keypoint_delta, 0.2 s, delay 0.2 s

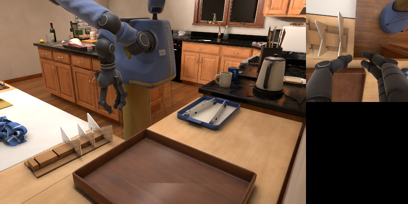R -171 396 891, 6 100 7, 61 -9 79, 24, tips 0 -24 176, 15 22 178, -15 22 178. Base. Camera 537, 0 38 92, 100 -1 0

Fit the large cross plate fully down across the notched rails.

R447521469495500498501502493t500500500i500500500m500500500 B500500500
